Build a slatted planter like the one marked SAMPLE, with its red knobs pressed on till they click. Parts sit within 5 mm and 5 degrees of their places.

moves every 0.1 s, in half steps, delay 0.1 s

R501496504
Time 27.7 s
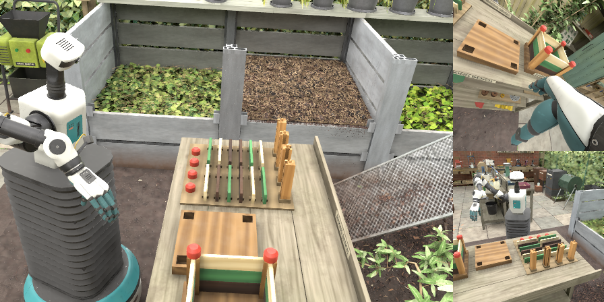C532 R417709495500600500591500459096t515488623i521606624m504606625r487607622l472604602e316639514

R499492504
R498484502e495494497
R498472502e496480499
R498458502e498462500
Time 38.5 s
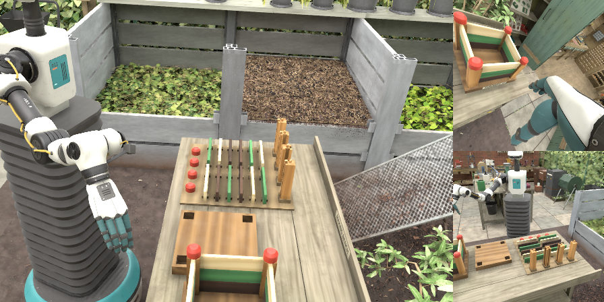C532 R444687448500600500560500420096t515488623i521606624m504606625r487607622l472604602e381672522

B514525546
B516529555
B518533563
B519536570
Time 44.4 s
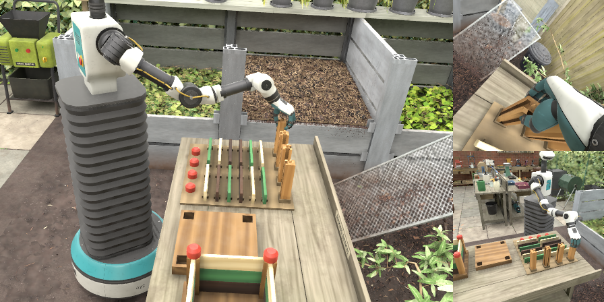C532 R575719659500600500600500498022t515528624i521565625m504564625r488558622l472560609e472685651

R469392484500508500500
R447400467500516500500
R428420453500522500500
R417434442500528500500
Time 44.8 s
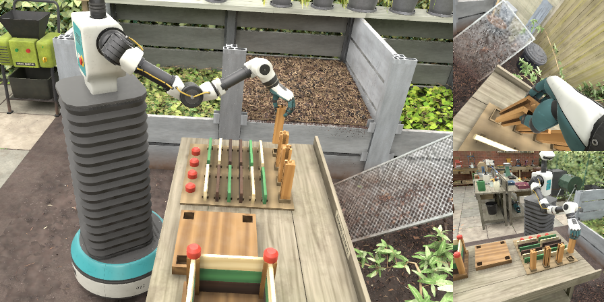C532 R570701656500600500600500492022t515528624i521565625m504564625r488558622l472560609e473684648

R420436434499530502500
R433432425499532502500
R452428417499534502500
R479430410499534502500
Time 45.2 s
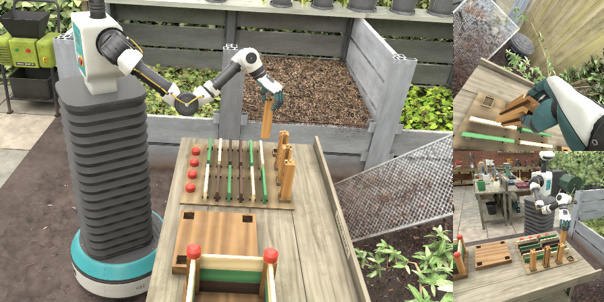C532 R556688644501600500596499473022t515528624i521565625m504564625r488558622l472560609e469688636

R502430404500532500500
R521434404500530500500
R530438407500530500500
R529446419500526500500
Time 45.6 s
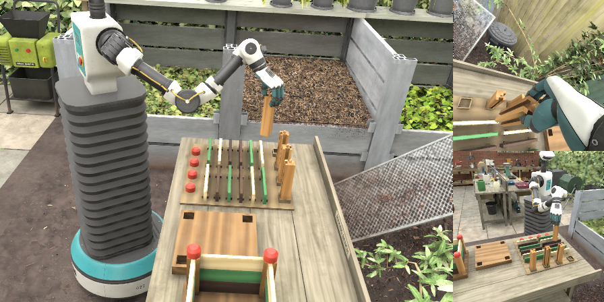C532 R556676625500600500588500453022t515528624i521565625m504564625r488558622l472560609e473679628

R524456436500520500500
R511472464
R502486486498504499500
hold
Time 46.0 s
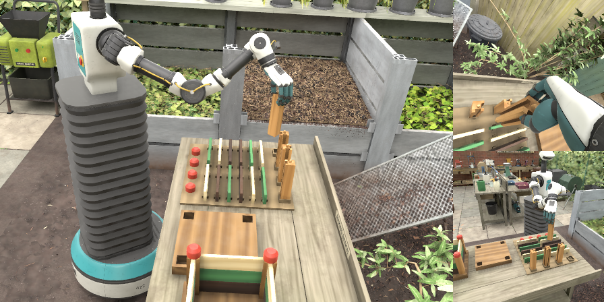C532 R561668612500600501581501441022t515528624i521565625m504564625r488558622l472560609e478669627

hold
hold
hold
B500500499
B496497493
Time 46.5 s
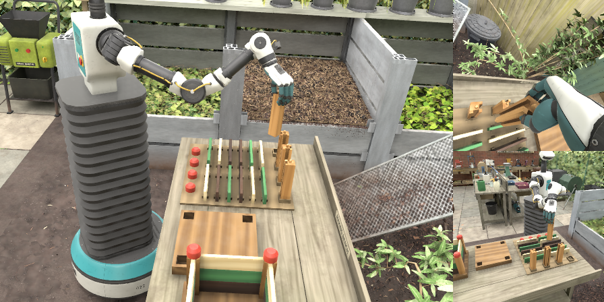C532 R561668612500600500581500441022t515528624i521565625m504564625r488558622l472560609e478669627

Rt501518495i500486496m501492497 B490491482
B483485469
R491494489 B477480457
B472477448
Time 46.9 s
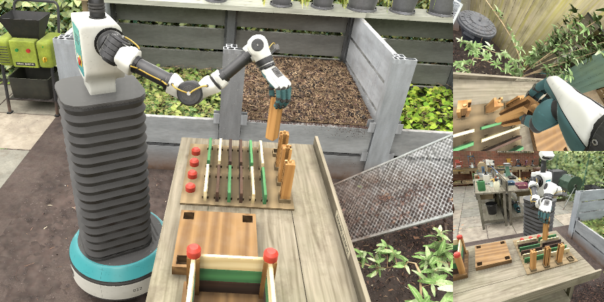C532 R556668600500600500578500437022t515527624i521564625m504564625r488558622l472560609e474669618

B469474443
B468474441
B470475443
B474478449
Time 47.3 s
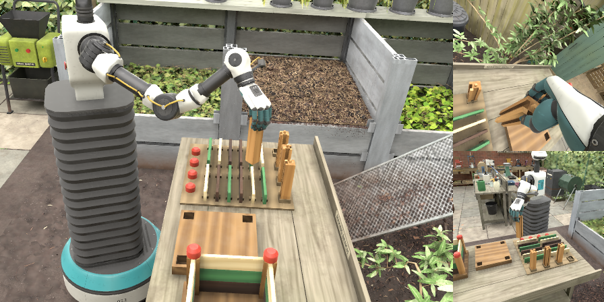C532 R533668556500600500567500425022t515527624i521564625m504564625r488558622l472560609e455669589

B478481457
B483486468
B491492482
hold
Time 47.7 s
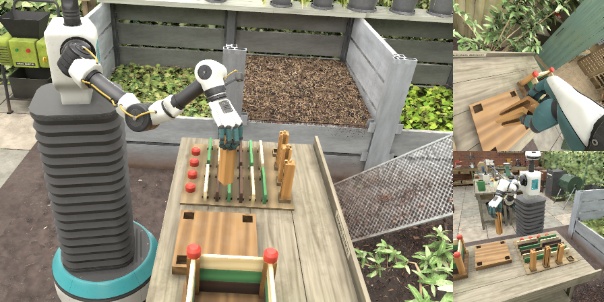C532 R511668527500600500557500418022t515527624i521564625m504564625r488558622l472560609e438669569

hold
hold
hold
hold
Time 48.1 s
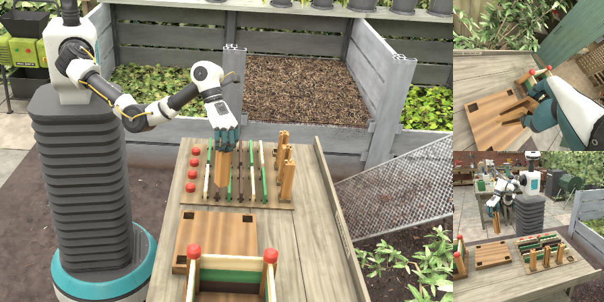C532 R510668526500600500556500417022t515527624i521564625m504564625r488558622l472560609e437669568

hold
hold
Rt503519495i499488496
hold
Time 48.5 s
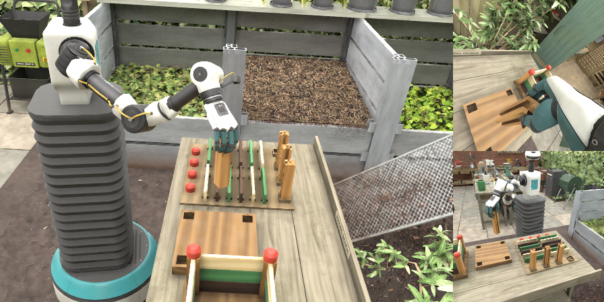C532 R509668524500600500556500417022t515527624i521564625m504564625r488558622l472560609e437669567

hold
hold
R481516481500508500500
R464538458500518500500
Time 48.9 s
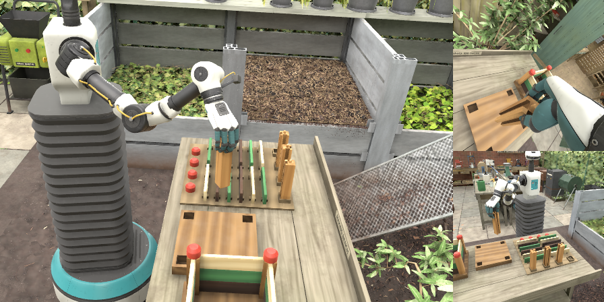C532 R510668525500600500556500417022t515527624i521564625m504564625r488558622l472560609e437669567

R449560437500526500500
R442568429498530500500
R440574425498532500500
R440572427498532500500
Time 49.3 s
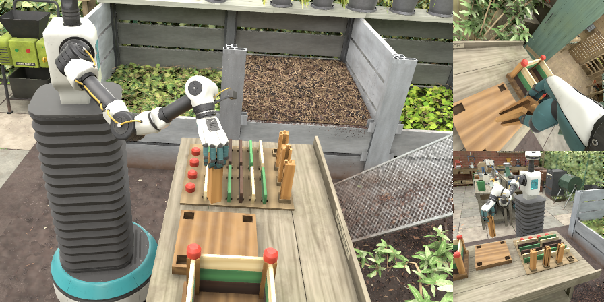C532 R502679514500600500543500409022t515527624i521564625m504564625r488558622l472560609e427674558

R440572425500532500500
R440572427500532500500
R440572425498532500500
R442572427498532500500
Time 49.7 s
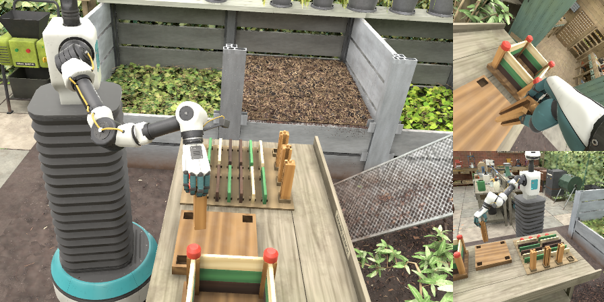C532 R491694499500600500522500403022t516527624i521564625m504564625r488558622l472560609e414676549

R449564437498526500500
R460552454498520500500
R475530475498512500500
hold
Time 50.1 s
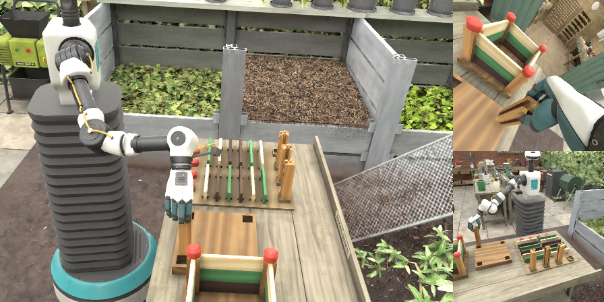C532 R481707486499600499504499400022t515527624i521564625m504564625r488558622l472560609e407676545

R498496502
hold
hold
R496496500
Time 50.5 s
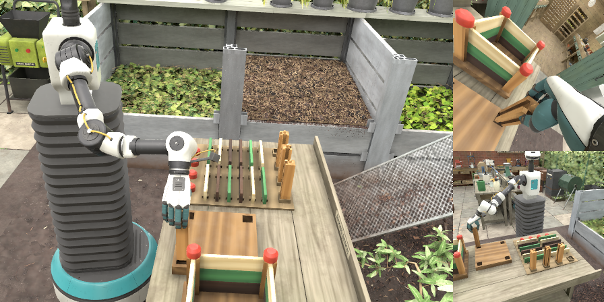C532 R480709485499600499502499400022t516527624i521564625m504564625r488558622l472560609e407677545

R496496500500498502500t501519494
R496500500
R496504502
R496510504
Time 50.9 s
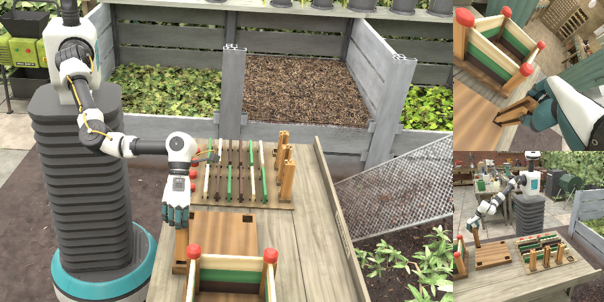C532 R480709484498600499503499400022t515527624i521564625m504564625r488558622l472560609e407677545

R496514504
R498518504
R498522502
R498526502
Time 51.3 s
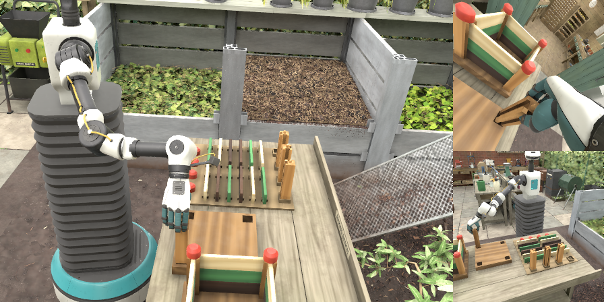C532 R480713484498600499503499400022t515527624i521564625m504564625r488558622l472560609e407678545

R496528502
R496526502
R498520502
R498510502
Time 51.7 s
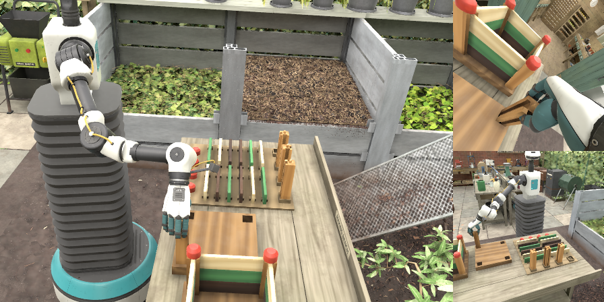C532 R480719484498600499503499400022t515527624i521564625m504564625r488558622l472560609e407680547

hold
hold
hold
Rt501514496i500490497m500494497
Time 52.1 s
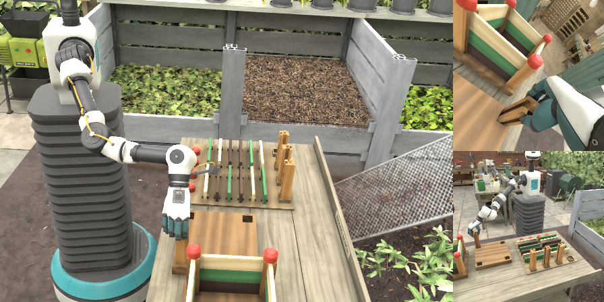C532 R480720484499600498503499400022t515527624i521564625m504564625r488558622l472560609e407681547

Rt500505499i500497499m500498499
Rt500499500i500501500m500501500r500501500l500501500
Rt500497500i500504500m500504500r500504500l500504500
Rt500495500i500505500m500505500r500506500l500506500
Rt500484500i500516500m500517500r500519500l500522500
Rt500478500i500518500m500518500r500524500l499520501
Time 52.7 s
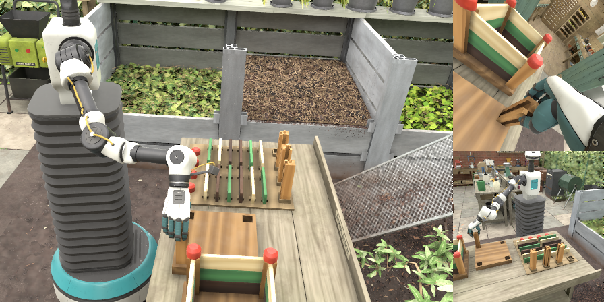C532 R480720484498600499503499400029t515524624i521568625m504567625r488561622l472564609e407681548

Rt500479499i500513500l500515500
Rt500488499l501506499
Rt500502500l501504499
Rt500506501
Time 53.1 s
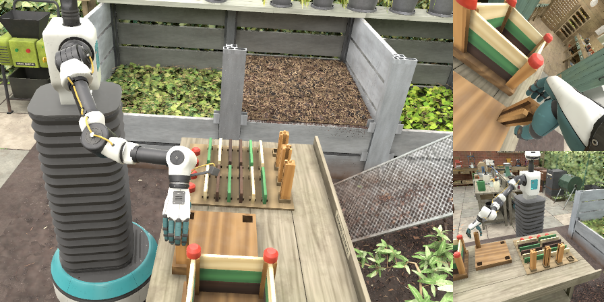C532 R480721484498600499503499400069t515501623i521585626m504585625r488585622l472585610e407681548

Rt500506501
R496492504
R498466502t500502500
R500436504
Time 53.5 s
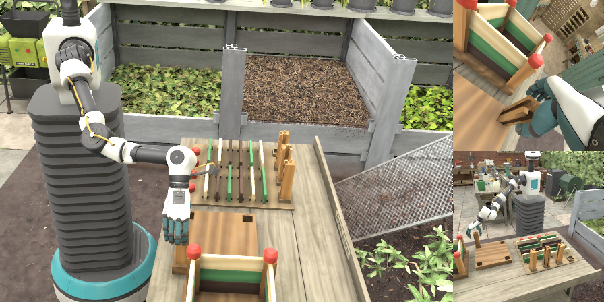C532 R480720484498600499503499400063t515507624i521585626m504585625r488585622l472588609e407681547

R509408514500494498500
R522406529502486500500
R545428548502476500500
R563460565500466500500
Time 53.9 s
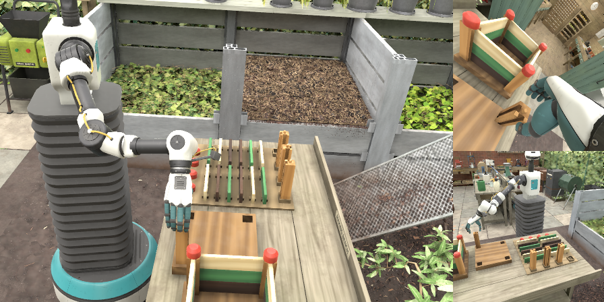C532 R482706486499600499507499400062t515508624i521585626m504585625r488585622l472588609e408676545

R574482576500460500500
R576486576500460500500
R566488567502466500500
R551490553502472498500
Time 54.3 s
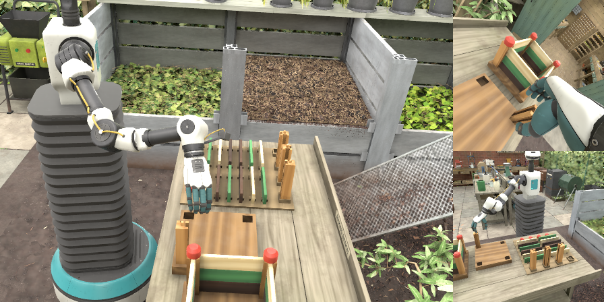C532 R495701499499600499531499405062t515508624i521585626m504585625r488585622l472588609e416679552

R528492531500484498500
R509494514
hold
hold
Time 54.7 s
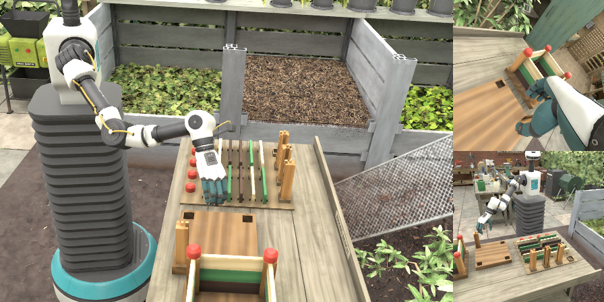C532 R503700506499600499543499410062t515508624i521585626m504585625r488585622l472588609e421680557

B500499503
B499497511
B498493523
B497489537
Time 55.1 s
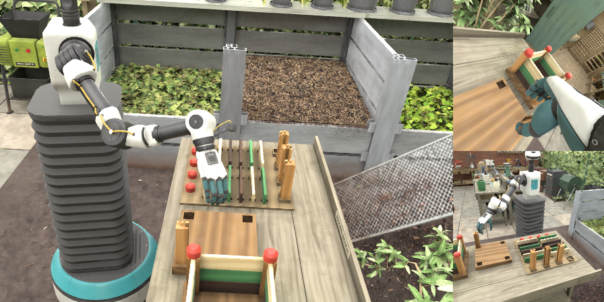C532 R504700508500600499544499410062t515508624i521585626m504585625r488585622l472588609e422680557

B496485548
B495483559
B494480567
B494478574
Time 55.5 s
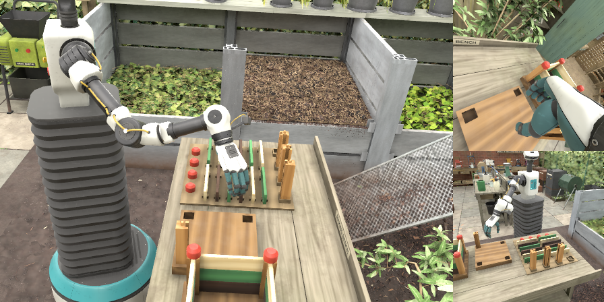C532 R522700521500600499555500416062t515508624i521585626m504585625r488585622l472588609e434680560

B494477577
B494477579
B494476581
B495477577
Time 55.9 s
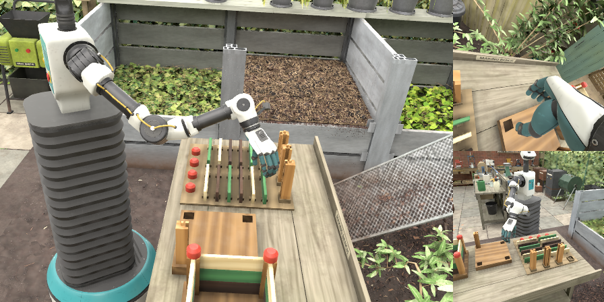C532 R546700550500600499572499431062t515508624i521585626m504585625r488585622l472588609e452680568

B495478574
B495480567
B495483559
B496486548
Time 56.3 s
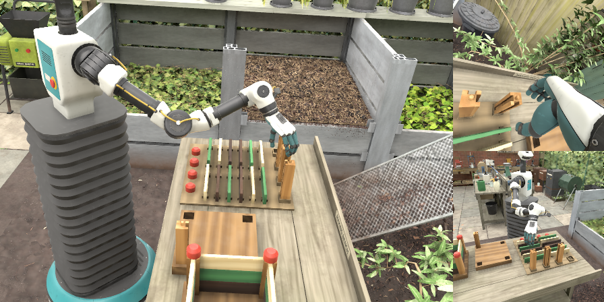C532 R564700582500600499585500448062t515508624i521585626m504585625r488585622l472588609e468680580

B497489538
B498492526
B499496513
hold
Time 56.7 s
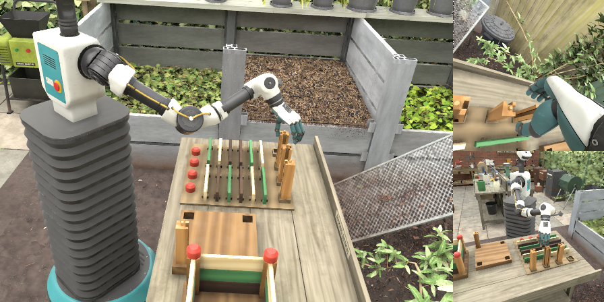C532 R571700601500600499591499458062t515508624i521585626m504585625r488585622l472588609e476680587

hold
R498498526500490500500 B500500500
R503502552500480500500
R507506580500468500500
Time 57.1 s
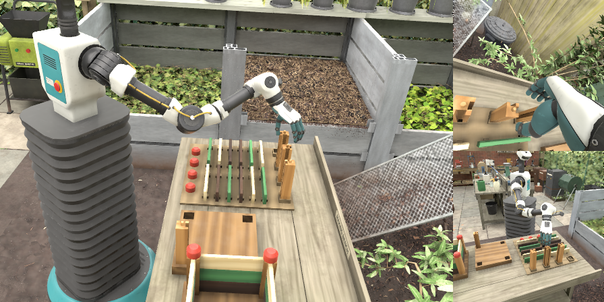C532 R571700603500600499592499460062t515508624i521585626m504585625r488585622l472588609e476680589

R508506592500464500500
R508508599503460500500
R507508596503462500500
R505518576501470498500
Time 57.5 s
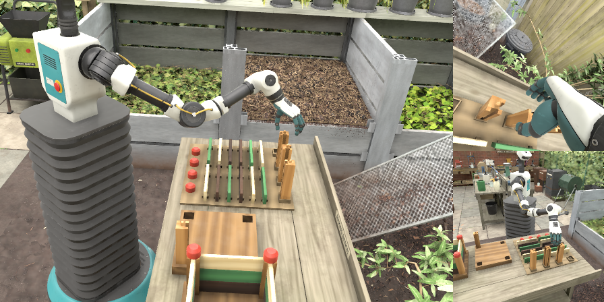C532 R573702620500600499598500482062t515508624i521585626m504585625r488585622l472588609e477680600

R501526551500480500500
R499522524500490500500
hold
hold
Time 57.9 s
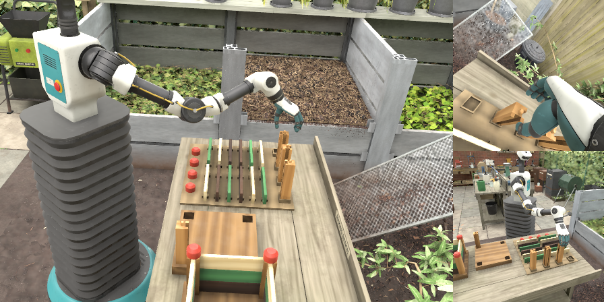C532 R574707632499600500600501498062t515508624i521585626m504585625r488585622l472588609e476680608

hold
R496514499t500506500i500495500m500494500r500494500l500494500
R496532499t500512500i500488500m500488500r500488500l500488500
R496546499t500512500m500488500r500488500l500489500
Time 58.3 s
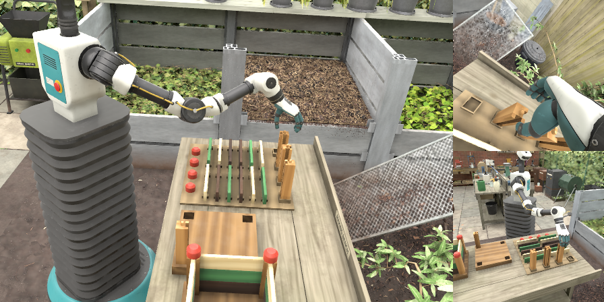C532 R574708632500600500600500498059t515510624i521584626m504584625r488584622l472586609e476680608

R497544498t500511500i500488500m500488500r500488500l500489500
R496542499t500510500i500487500m500488500r500487500l500489500
R496536499t500509500i500488500m500489500r500492500l500489500
R496522499t500498500i500498500m500495500r500494499l500495500
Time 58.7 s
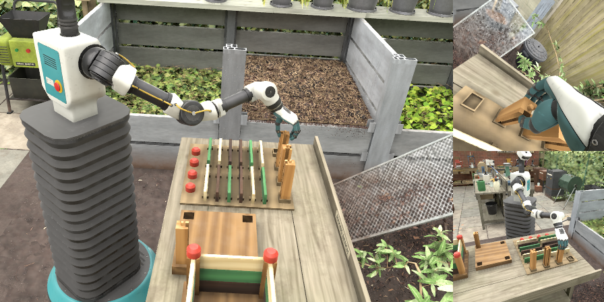C532 R574717632500600500600500498029t515524625i521568626m504568625r488567622l472570610e474683607

Rt501503499i500497499m500500499r500495500l500494500
Rt502512497i499493498m500499499
Rt502520495i499489497m500497499r500497500
Rt502521494i499487496m500495498
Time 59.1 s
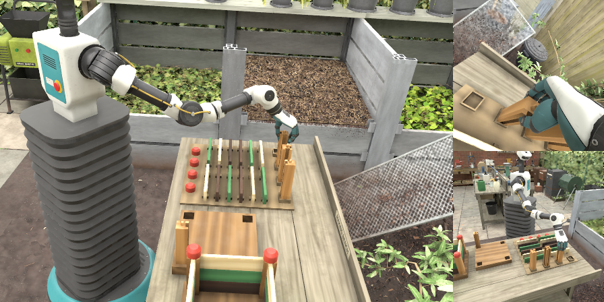C532 R574720632500600500600500498024t515526624i521564626m504565625r488560622l472561610e474684607

Rt502520494i500486496m500493498r500498500l500499500
Ri500485495
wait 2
R494494501
R493472500
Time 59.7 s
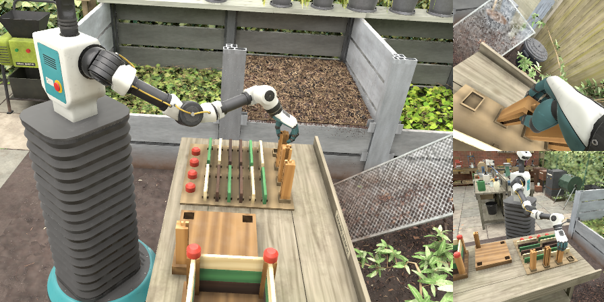C532 R574720632500600500600500498022t515527624i522564626m504564625r488557622l472560610e474684607

R487446500500498500500
R472418501500494500500
R448410503500488500500
R428414505500484500500
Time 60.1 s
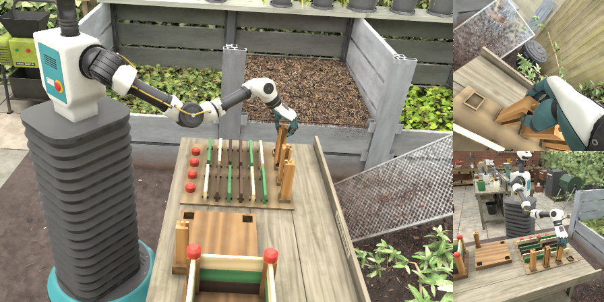C532 R571711632500600500600500500022t515527624i522564626m504564625r488557622l472560609e474684605

R415428506500480500500
R406450508502476501500
R398470508502474501500
R396486508500474503500
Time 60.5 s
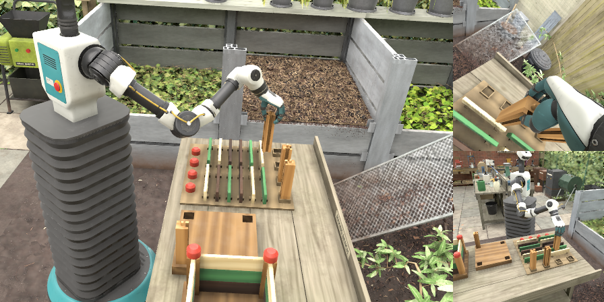C532 R555699633501600500599499514022t515527624i522564626m504564625r488557622l472560609e472688592

R393492509499474502500
R406496508500478503500
R424496507502482501500
R457496507502488501500
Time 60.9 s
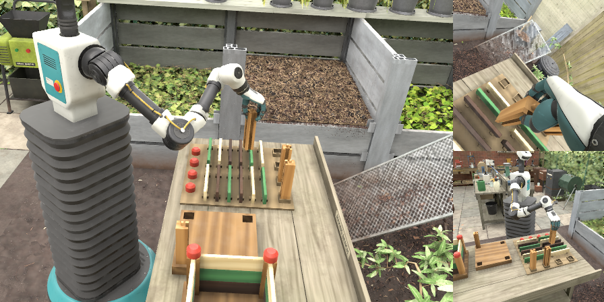C532 R537698635501600500596500529022t515527624i522564626m504564625r488557622l472560609e467688574

R482496504
hold
hold
hold
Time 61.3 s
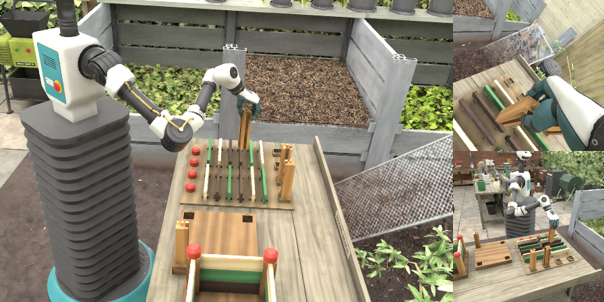C532 R533698635500600500594500533022t515527624i522564626m504564625r488557622l472560609e467685568

hold
hold
R499496504
hold
hold
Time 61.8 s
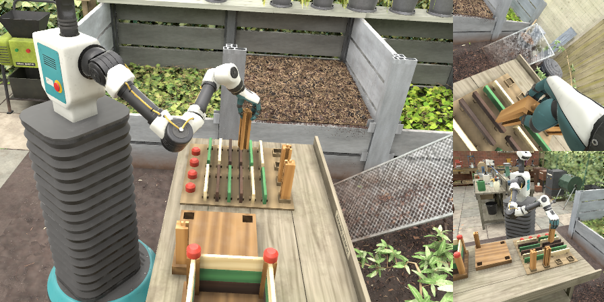C532 R533698635500600500594500533022t515527624i522564626m504564625r488557622l472560609e467685568

hold
hold
B498496495
Rt503520494m500492497 B495490486
B491483476
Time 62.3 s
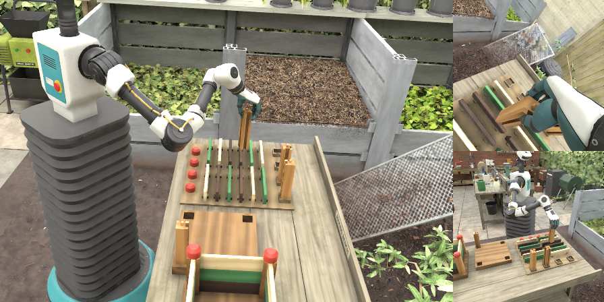C532 R533698635500600500595500533022t515527624i522564626m504564625r488557622l472560609e467686568

B487478467
B484472460
B481467453
B479464449
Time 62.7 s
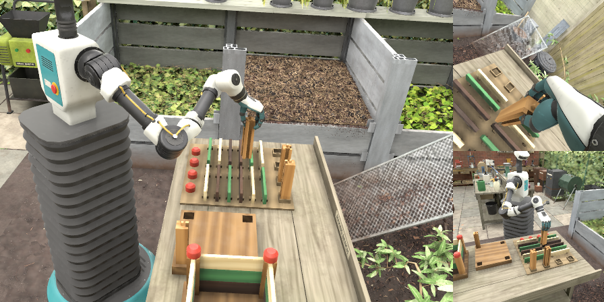C532 R535696612501600500597499524022t515527624i522564626m504564625r488557622l472560609e465685550

B480463449
B483464452
B484468456
R482484521498500499500 B484473459
